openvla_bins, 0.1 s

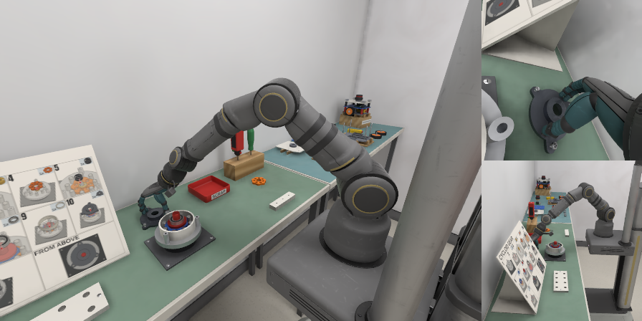R -273 164 717, -3 92 40, -98 -10 15, 61, tips 12 0 105, 18 75 106, 4 74 106. Base. Camera 453, -1 -92 -39

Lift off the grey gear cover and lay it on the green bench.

134 121 120 127 121 124 172 128 129 128 128 127 128 128 127 128 128 128 128
